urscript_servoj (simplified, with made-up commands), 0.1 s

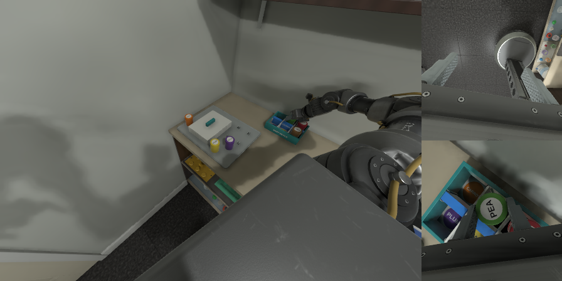R joints 109 99 -131 78 -34 -4 -82, 373 -815 69, 49 -28 -83, -49 -87 1, 49. L joints 163 -14 128 139 28 38 148, 305 391 368, 0 0 -100, 0 -100 0, 110. Torso joints 792. Base. Head -34 50. Camera 114 -44 634, 53 -36 -77, -56 -83 0
right: servoj([1.9009, 1.7325, -2.2921, 1.3665, -0.5852, -0.0771, -1.4233])
right: rq_move(142)
left: servoj([2.8535, -0.2414, 2.2302, 2.4226, 0.4825, 0.6668, 2.5771])
left: rq_move(0)
set_torso([0.792])
set_base([0.000, 0.000, 0.0000])
set_head([-0.5982, 0.8716])

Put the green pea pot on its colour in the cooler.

right: servoj([1.9001, 1.7330, -2.2925, 1.3662, -0.5822, -0.0763, -1.4230])
right: rq_move(151)
left: servoj([2.8543, -0.2417, 2.2298, 2.4234, 0.4822, 0.6673, 2.5764])
set_base([0.000, 0.000, 0.0002])
